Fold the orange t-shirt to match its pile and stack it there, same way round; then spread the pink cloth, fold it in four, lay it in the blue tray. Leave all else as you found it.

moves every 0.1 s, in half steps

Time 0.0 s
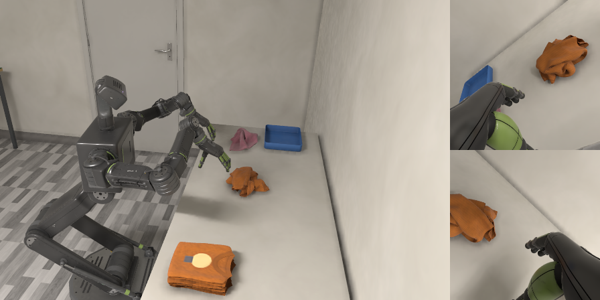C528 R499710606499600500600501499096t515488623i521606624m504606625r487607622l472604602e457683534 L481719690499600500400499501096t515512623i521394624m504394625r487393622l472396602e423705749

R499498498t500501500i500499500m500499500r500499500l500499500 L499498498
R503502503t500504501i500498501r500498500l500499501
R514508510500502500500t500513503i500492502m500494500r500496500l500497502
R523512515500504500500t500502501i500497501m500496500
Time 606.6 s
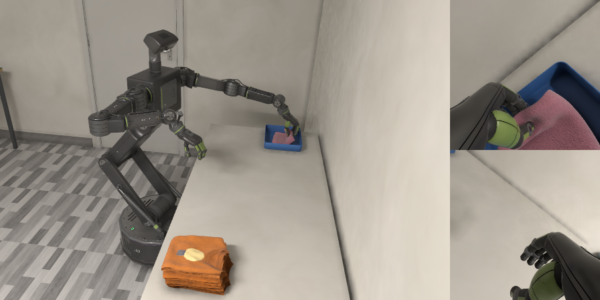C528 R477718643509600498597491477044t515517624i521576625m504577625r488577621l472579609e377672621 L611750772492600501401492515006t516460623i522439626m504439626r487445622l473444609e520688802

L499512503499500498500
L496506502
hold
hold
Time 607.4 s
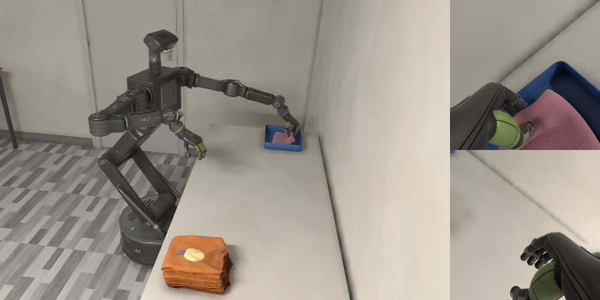C528 R477718643509600498597491477044t515517624i521576625m504577625r488577621l472579609e377672621 L612750772493600501401493516006t516459623i522438626m504439626r487445622l473444609e520689802

L501478502501502497500
L501478502499504498500
L503480501
L504480500499502498500
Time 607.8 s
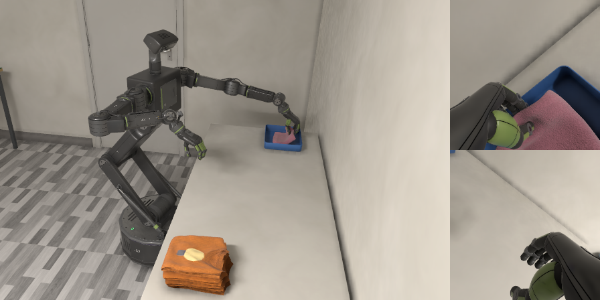C528 R477718643509600498597491477044t515517624i521576625m504577625r488577621l472579609e377672621 L613746773495600501402494518006t516459623i522438626m504439626r487445622l473444609e520687803

L504478500
L505478502498504496500
L506480499
L507482501501502497500
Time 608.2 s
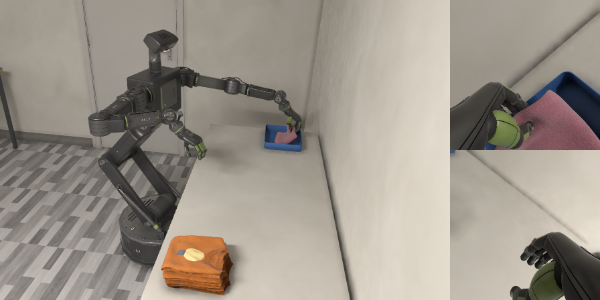C528 R477718643509600498597491477044t515517624i521576625m504577625r488577621l472579609e377672621 L614742773496600501402496520006t516459623i522438626m504439626r487445622l473444609e521685802

L506482499501502497500
L507484501499502498500
L509486500499502498500
L507488501499502498500
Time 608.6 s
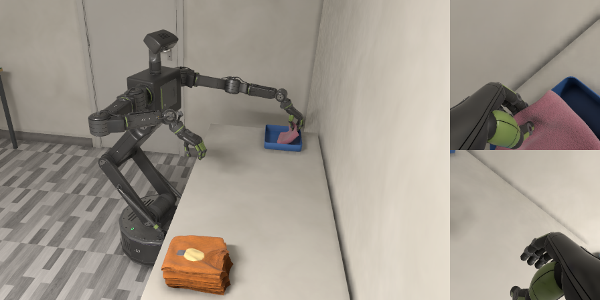C528 R477718643509600498597491477044t515517624i521576625m504577625r488577621l472579609e377672621 L617739772498600501402498521006t516459623i522438626m504439626r487445622l473444609e521683797

hold
L498494501499500498500
hold
hold
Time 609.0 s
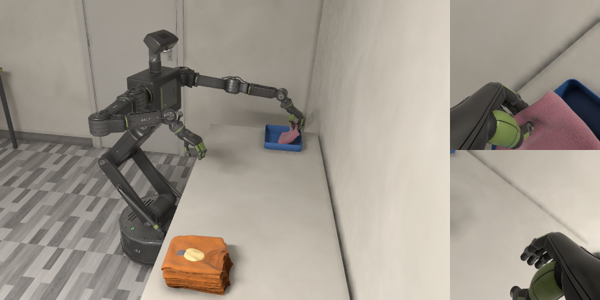C528 R477718643509600498597491477044t515517624i521576625m504577625r488577621l472579609e377672621 L617738772498600500402498522006t517459623i522438626m504439626r487445622l473444609e521683796

hold
hold
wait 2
L495488502501500502500
L493480503502498504500
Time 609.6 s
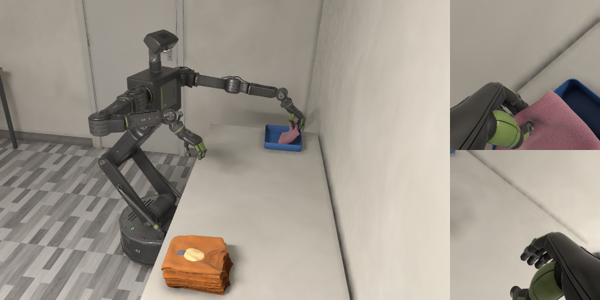C528 R477718643509600498597491477044t515517624i521576625m504577625r488577621l472579609e377672621 L617737772497600501402497522006t516459623i522438626m504439626r487445622l473444609e521682796

L488474503502498504500
L486474502501498506500
L484472503501496506500
L483472501501496506500
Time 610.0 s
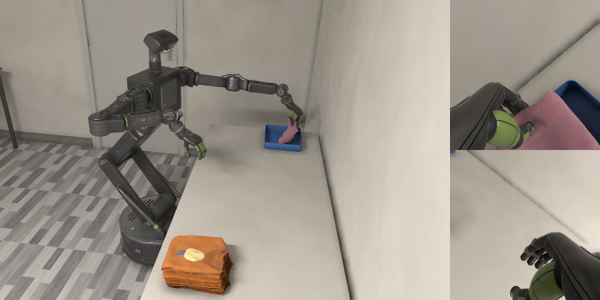C528 R477718643509600498597491477044t515517624i521576625m504577625r488577621l472579609e377672621 L614731773493600502402493519006t516460623i522439626m504439626r487445622l473444609e522680799

L482472504501498508500
L481470502502498510500
L477470503501496513500
L475470502501498513500
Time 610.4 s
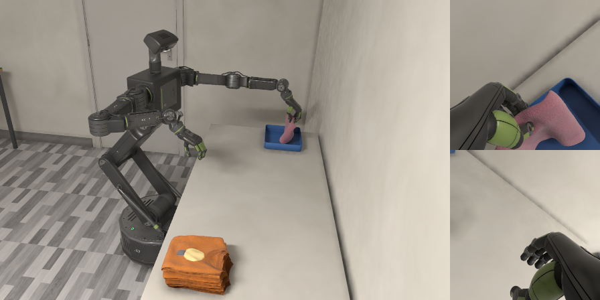C528 R477718643509600498597491477044t515517624i521576625m504577625r488577621l472579609e377672621 L611726773486599502402486517006t516460623i522439626m504439626r487445622l473444609e522677801

L473470503501498513500
L471472504502498514500
L469478505502496514500
L469486503502498514500
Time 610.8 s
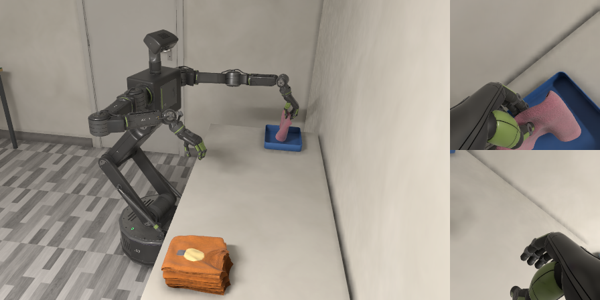C528 R477718643509600498597491477044t515517624i521576625m504577625r488577621l472579609e377672621 L604720774475597504404475514006t516460623i522439626m504439626r487445622l473444609e522674802

L469492505504498514500
L470496502502498514500
L470498502501498513500e500494509
L469498505501500513500
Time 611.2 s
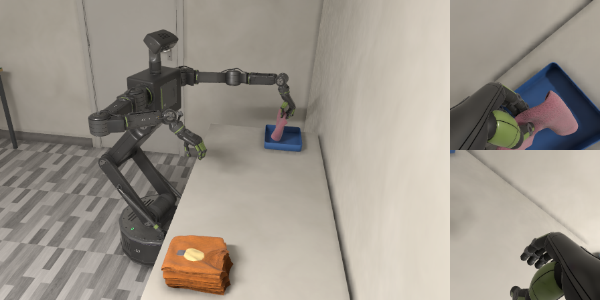C528 R477718643509600498597491477044t515517624i521576625m504577625r488577621l472579609e377672621 L598720774466594505407465513007t516461623i522439626m504439626r487445622l473444609e522673804

L470498507501500513500
L471500504501498513500
L473500503502498510500
L477498503501500508500
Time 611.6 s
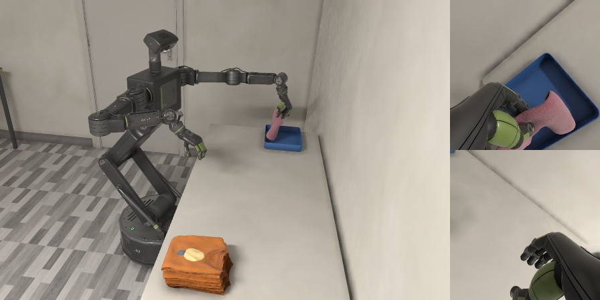C528 R477718643509600498597491477044t515517624i521576625m504577625r488577621l472579609e377671621 L592720775458591506410458512007t516461623i522439626m504440625r487445622l473444609e522673807

L486498502
L494498501499500503500
hold
hold
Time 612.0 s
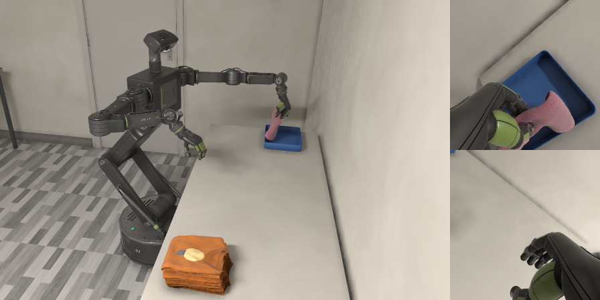C528 R477718643509600498597491477044t515517624i521576625m504577625r488577621l472579609e377671621 L591720775456590506411456512007t516461623i522439626m504440625r487445622l473444609e521673807

hold
hold
hold
hold
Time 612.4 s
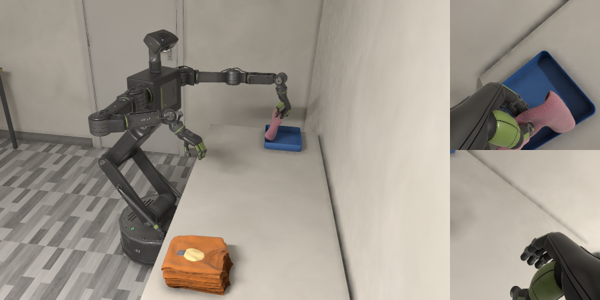C528 R477718643509600498597491477044t515517624i521576625m504577625r488577621l472579609e377671621 L591720775456590506411456512007t516461623i522439626m504440625r487445622l473444609e521673807

hold
hold
hold
hold
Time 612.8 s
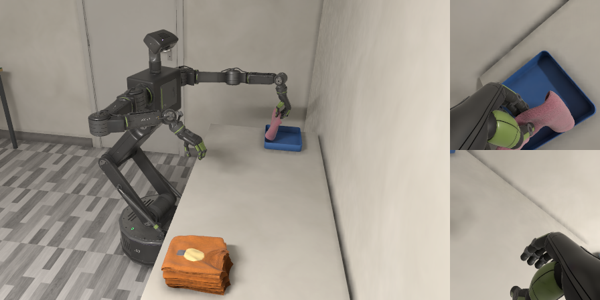C528 R477718643509600498597491477044t515517624i521576625m504577625r488577621l472579609e377671621 L591720775456590506411456512007t516461623i522439626m504440625r487445622l473444609e521673807

hold
hold
hold
hold
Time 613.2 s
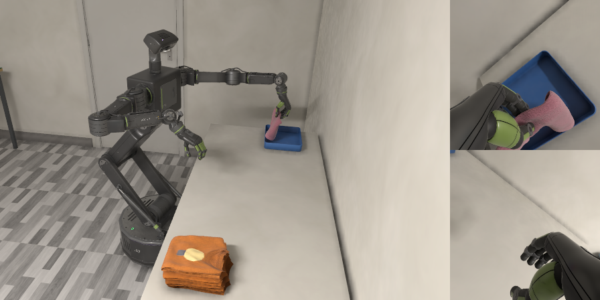C528 R477718643509600498597491477044t515517624i521576625m504577625r488577621l472579609e377671621 L591720775456590506411456512007t516461623i522439626m504440625r487445622l473444609e521673807

hold
L497498503
L497500508
L497502512
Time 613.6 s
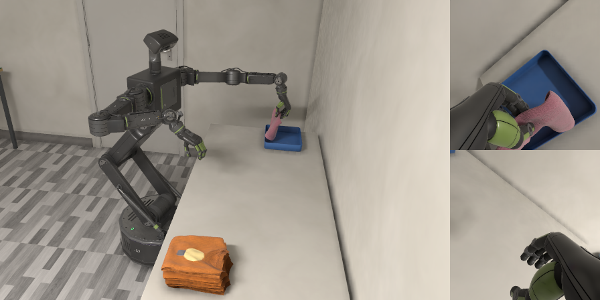C528 R477718643509600498597491477044t515517624i521576625m504577625r488577621l472579609e377671621 L590720775456590506411456512007t516461623i522439626m504440625r487445622l473444609e521673808

L498504514
L498504516501500502500
L498506514
L498508510501500502500
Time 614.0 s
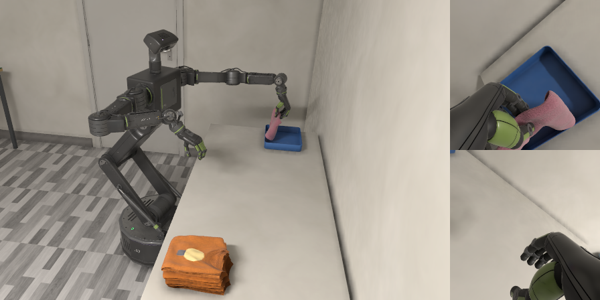C528 R477718643509600498597491477044t515517624i521576625m504577625r488577621l472579609e377671621 L590722779456589506411455512007t516461623i522439626m504440625r487445622l473444609e521674809

L499510507
L501510502
L504510500
L509508500
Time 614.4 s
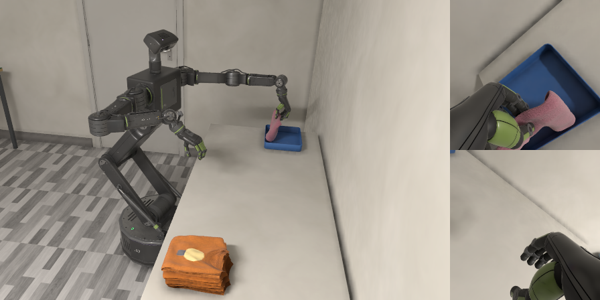C528 R477718643509600498597491477044t515517624i521576625m504577625r488577621l472579609e377671621 L591724779455589506412455511007t516461623i522439626m504440625r487445622l473444609e521675808

L511506500498500496500
L512504497499500494500
L514502496499500494500
L514500496499500494500
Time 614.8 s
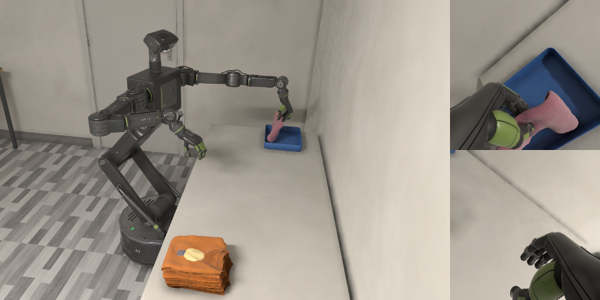C528 R477718643509600498597491477044t515517624i521576625m504577625r488577621l472579609e377671621 L595726778459591506410458512007t516461623i522439626m504440625r487445622l473444609e522675805

L515500493499500492500
L515502493499500492500
L514504496499500494500
L512504497499500494500
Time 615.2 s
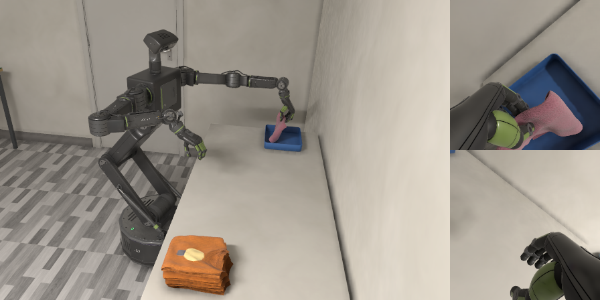C528 R477718643509600498597491477044t515517624i521576625m504577625r488577621l472579609e377671621 L599727777463593505408463512007t516461623i522439626m504439626r487445622l473444609e522675802

L511502495499500492500
L510504498499500494500
L510506498499500494500
L507506497499500494500
